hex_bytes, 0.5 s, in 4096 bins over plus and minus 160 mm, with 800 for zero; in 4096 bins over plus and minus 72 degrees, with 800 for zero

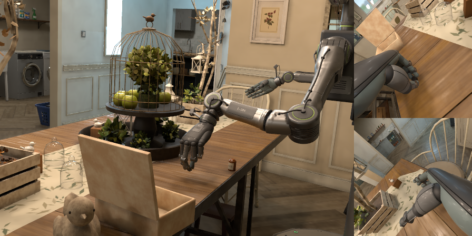R 508 304 2616, -83 43 -35, -26 26 93, 114, tips 18 -13 147, 25 124 148, 5 125 149, -15 125 145, -33 123 122. L 73 450 1407, 0 100 0, 63 0 78, 9, tips 18 -40 148, 28 -65 149, 7 -69 149, -12 -48 74, -25 -47 67. Camera 499, 1 19 98, 100 -6 0

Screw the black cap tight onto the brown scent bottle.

8008007FF8008008000008008008008008008008008008008008008008008008006ABC4A5528017FD9FAFFF80E7A37DF7F48227F38048207F28037F47C67F67FA7CC
